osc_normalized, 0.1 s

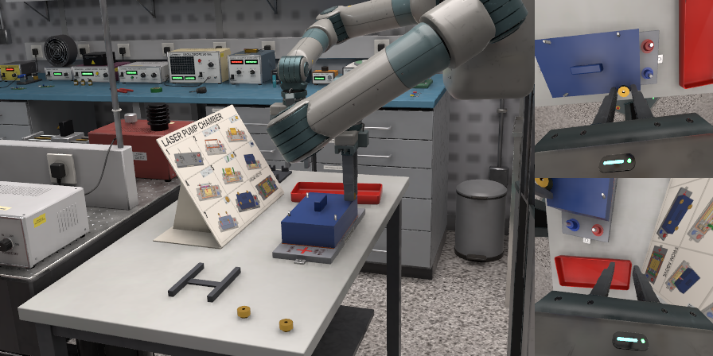R 506 -179 120, -1 0 -100, 99 -16 -1, 42. L 354 -5 91, -1 0 -100, -16 -99 0, 33. Base. Camera 282 1595 633, 17 -94 -29, -99 -16 -5

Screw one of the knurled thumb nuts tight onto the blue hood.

[0.000, 0.000, 0.000, 0.000, 0.000, 0.000, 0.34, -0.004, 0.000, -0.002, 0.000, 0.002, -0.193, 0.48, 0.000, 0.000, 0.000]
